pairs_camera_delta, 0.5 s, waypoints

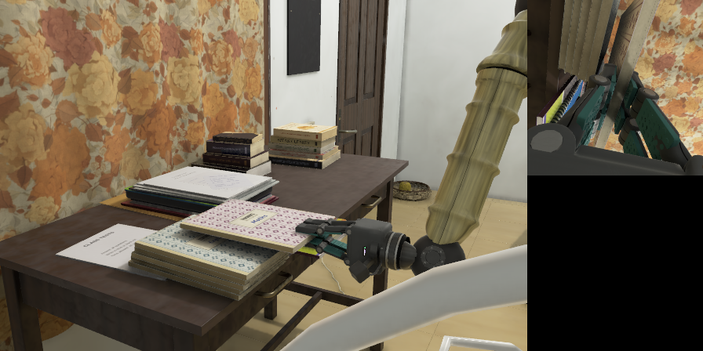R 86 106 921, -86 -14 50, 0 -96 -27, 10. Base. Camera 426, -1 -96 -27

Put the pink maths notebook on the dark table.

position x=+98 y=-46 z=+162 rotation rx=+0.6 ry=-0.7 rz=+0.5 grip=-10 | base forward=+0 left=+0 turn_left=+0.0
